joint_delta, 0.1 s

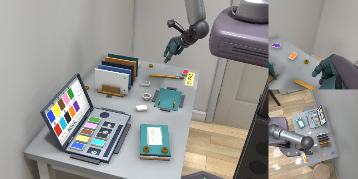R joints 27 73 -9 126 -2 -62 49, 378 -198 129, 38 18 -91, 41 -91 -1, 27, tips 15 17 125, 15 76 125, 6 43 74, -10 40 66, -21 39 60. Torso joints 903. Base. Camera 27 931 705, 34 -77 -54, -90 -43 4

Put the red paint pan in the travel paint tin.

R586550484461507480553501t500500500i500500500m500500500r500500500l500500500 B500500500
